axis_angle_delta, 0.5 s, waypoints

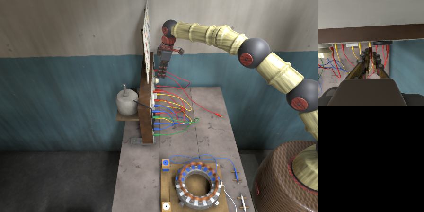R 712 -502 221, 19 1 -98, 9 -100 0, 9. Base. Camera 596 461 984, 10 -68 -73, -99 -11 -3

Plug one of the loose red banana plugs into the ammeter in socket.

position: 0.5 0.1 0.0; rotation: -0.18 -0.17 0.97 0.7; gripper: 0.0
base: 0.0 0.0 0.0
